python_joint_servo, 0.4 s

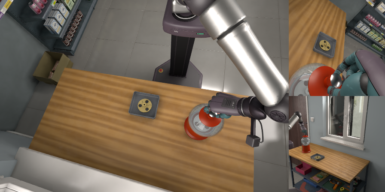R joints -10 55 39 67 129 -102 -27, 553 177 317, 0 0 -100, -24 -97 0, 13, tips 15 28 124, 15 67 125, 7 45 63, -10 42 56, -22 42 51. Torso joints 839. Base. Camera 735 27 939, -31 -20 -93, -23 96 -14
arm.servo_j([-0.169, 0.966, 0.676, 1.164, 2.258, -1.774, -0.467])
arm.gripper.move(0.013)
arm.move_thumb(0.015, 0.028, 0.124)
arm.move_index(0.015, 0.067, 0.125)
arm.move_middle(0.007, 0.045, 0.063)
arm.move_ring(-0.010, 0.042, 0.056)
arm.move_little(-0.022, 0.042, 0.051)
torso.move(0.839)
base.move(0.000, 0.000, 0.000)

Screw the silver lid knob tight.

arm.servo_j([-0.091, 0.838, 0.744, 1.452, 2.024, -1.506, -0.799])
arm.gripper.move(0.025)
arm.move_thumb(0.015, 0.018, 0.124)
arm.move_index(0.016, 0.076, 0.126)
arm.move_middle(0.007, 0.044, 0.067)
arm.move_ring(-0.010, 0.042, 0.059)
arm.move_little(-0.022, 0.041, 0.052)
